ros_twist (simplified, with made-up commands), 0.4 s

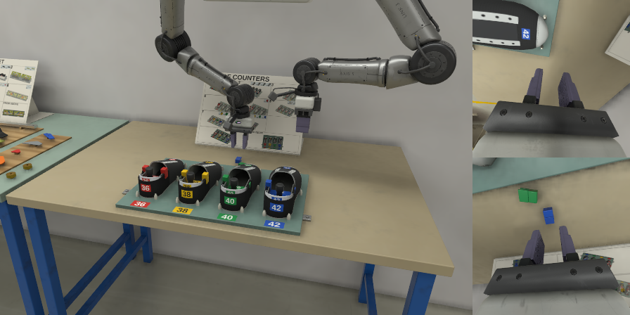R -61 -64 66, 0 0 -100, 1 -100 0, 30. L 15 158 175, -1 0 -100, -100 0 1, 30. Base. Camera 1134 217 538, -89 -22 -39, -24 97 2

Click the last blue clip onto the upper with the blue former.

right_twist: {linear: {x: -0.002, y: 0.001, z: -0.027}, angular: {x: 0.01, y: 0.02, z: -0.02}}
right_gripper: {position: 0.030}
left_twist: {linear: {x: 0.000, y: 0.000, z: 0.000}, angular: {x: 0.00, y: 0.00, z: 0.00}}
left_gripper: {position: 0.030}
cmd_vel: {linear: {x: 0.000, y: 0.000}, angular: {z: 0.000}}
